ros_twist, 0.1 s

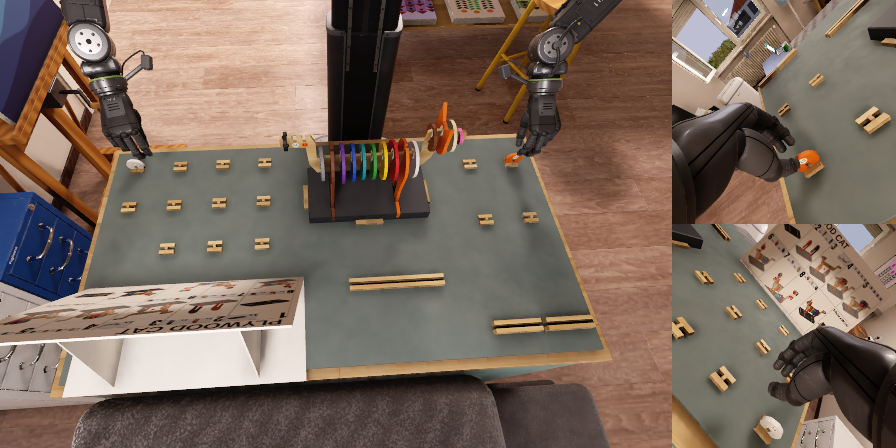R 447 -476 99, 10 3 -99, 94 32 10, 15, tips 13 26 104, 20 53 105, 6 53 105, -9 34 55, -18 33 50. L 388 348 71, 10 1 -99, -99 -9 -10, 15, tips 13 -26 104, 20 -53 106, 5 -53 105, -9 -34 55, -18 -33 50. Base. Camera 931 -64 710, -46 0 -89, -3 100 1

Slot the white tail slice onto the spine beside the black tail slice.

right_twist: {linear: {x: -0.021, y: -0.115, z: -0.062}, angular: {x: 0.02, y: 0.02, z: -0.52}}
right_gripper: {position: 0.015}
right_thumb: {thumb_x: 0.000, thumb_y: 0.000, thumb_z: 0.000}
right_index: {index_x: 0.000, index_y: 0.000, index_z: 0.000}
right_middle: {middle_x: 0.000, middle_y: 0.000, middle_z: 0.000}
right_ring: {ring_x: 0.000, ring_y: 0.000, ring_z: 0.000}
right_little: {little_x: 0.000, little_y: 0.000, little_z: 0.000}
left_twist: {linear: {x: 0.000, y: 0.000, z: 0.000}, angular: {x: 0.00, y: 0.00, z: 0.00}}
left_gripper: {position: 0.016}
left_thumb: {thumb_x: 0.000, thumb_y: 0.000, thumb_z: 0.000}
left_index: {index_x: 0.000, index_y: 0.000, index_z: 0.000}
left_middle: {middle_x: 0.000, middle_y: 0.000, middle_z: 0.000}
left_ring: {ring_x: 0.000, ring_y: 0.000, ring_z: 0.000}
left_little: {little_x: 0.000, little_y: 0.000, little_z: 0.000}
cmd_vel: {linear: {x: 0.000, y: 0.000}, angular: {z: 0.00}}
